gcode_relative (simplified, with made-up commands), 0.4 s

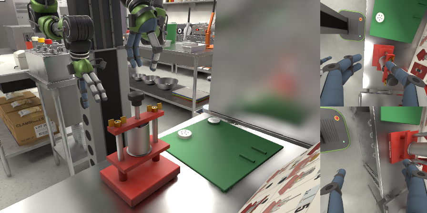R 224 -225 1037, 43 -1 -90, 90 -3 43, 126, tips 0 -75 146, 12 74 147, -12 74 147. L 396 -132 1175, 0 0 -100, 100 3 0, 54, tips 0 36 146, 12 -35 147, -12 -35 147. Camera 897 -526 1307, -68 62 -39, 67 74 -1

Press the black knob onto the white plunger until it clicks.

M2
